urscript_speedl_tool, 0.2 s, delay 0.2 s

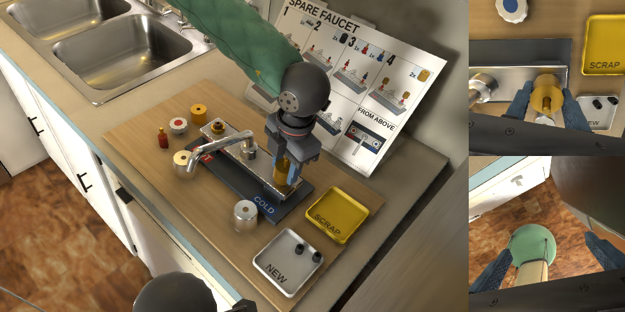R -50 594 112, 0 100 0, 53 0 -85, 110. L 122 559 450, 0 100 0, 51 0 -86, 42. Base. Camera 1575, 2 75 66, 100 -3 0

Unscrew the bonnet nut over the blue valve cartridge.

speedl(in_tool([0.000, 0.000, 0.000, 0.00, 0.00, 0.00]), a=5) # right
rq_move(0) # right
speedl(in_tool([0.000, 0.000, 0.000, 0.00, 0.00, -2.03]), a=5) # left
rq_move(183) # left
set_base([0.000, 0.000, 0.00])
